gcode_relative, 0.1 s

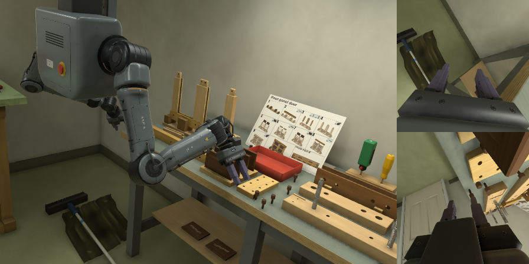R 361 -514 887, 6 -63 -78, 97 -14 18, 36. L 453 395 773, 57 23 -78, 68 -67 30, 58. Base. Camera -579 -1133 1452, 69 63 -34, 70 -70 12

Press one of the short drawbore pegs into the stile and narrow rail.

T1 G91 G1 X6.0 Y-8.4 Z4.3 A-1.9 B2.8 C2.0 S35.6
